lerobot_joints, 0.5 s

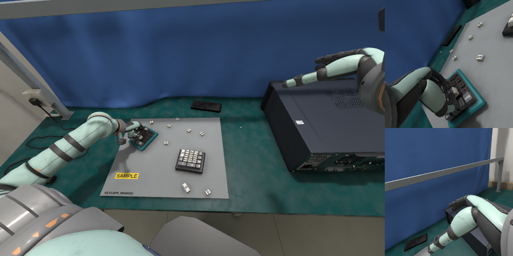R joints 73 27 -20 137 103 -164 -172, 450 -38 440, 44 70 -56, 86 -51 4, 81, tips 13 -10 103, 18 89 104, 3 90 105. L joints -15 60 13 113 74 -62 24, 383 461 59, 0 -1 -100, -100 7 0, 5, tips 14 -26 91, 15 -50 92, 5 -38 54. Torso joints 225. Base. Camera 142 37 594, 55 31 -77, 43 -90 -6
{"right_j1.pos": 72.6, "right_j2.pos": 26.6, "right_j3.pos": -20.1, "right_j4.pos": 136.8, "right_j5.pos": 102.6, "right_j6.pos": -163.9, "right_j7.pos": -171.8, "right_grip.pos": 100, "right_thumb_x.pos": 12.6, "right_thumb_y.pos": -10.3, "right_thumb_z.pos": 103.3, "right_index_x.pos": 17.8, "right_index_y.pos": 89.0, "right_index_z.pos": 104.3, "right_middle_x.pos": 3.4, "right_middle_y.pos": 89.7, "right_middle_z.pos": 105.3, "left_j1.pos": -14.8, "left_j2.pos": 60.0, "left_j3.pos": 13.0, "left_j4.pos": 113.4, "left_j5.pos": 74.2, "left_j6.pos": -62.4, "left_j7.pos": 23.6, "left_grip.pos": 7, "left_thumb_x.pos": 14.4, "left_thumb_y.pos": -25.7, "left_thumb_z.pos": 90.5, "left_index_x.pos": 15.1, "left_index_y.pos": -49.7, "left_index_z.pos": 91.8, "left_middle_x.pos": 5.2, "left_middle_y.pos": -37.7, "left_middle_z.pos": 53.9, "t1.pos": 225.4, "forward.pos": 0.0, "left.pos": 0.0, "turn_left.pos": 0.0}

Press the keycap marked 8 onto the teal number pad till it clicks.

{"right_j1.pos": 72.6, "right_j2.pos": 26.6, "right_j3.pos": -20.1, "right_j4.pos": 136.8, "right_j5.pos": 102.6, "right_j6.pos": -163.9, "right_j7.pos": -171.8, "right_grip.pos": 100, "right_thumb_x.pos": 12.6, "right_thumb_y.pos": -10.3, "right_thumb_z.pos": 103.3, "right_index_x.pos": 17.8, "right_index_y.pos": 89.0, "right_index_z.pos": 104.3, "right_middle_x.pos": 3.4, "right_middle_y.pos": 89.6, "right_middle_z.pos": 105.3, "left_j1.pos": -13.9, "left_j2.pos": 60.2, "left_j3.pos": 11.4, "left_j4.pos": 112.8, "left_j5.pos": 73.2, "left_j6.pos": -63.4, "left_j7.pos": 24.4, "left_grip.pos": 0, "left_thumb_x.pos": 14.7, "left_thumb_y.pos": -29.6, "left_thumb_z.pos": 89.0, "left_index_x.pos": 15.5, "left_index_y.pos": -46.0, "left_index_z.pos": 90.1, "left_middle_x.pos": 5.2, "left_middle_y.pos": -37.2, "left_middle_z.pos": 54.5, "t1.pos": 225.4, "forward.pos": 0.0, "left.pos": 0.0, "turn_left.pos": 0.0}
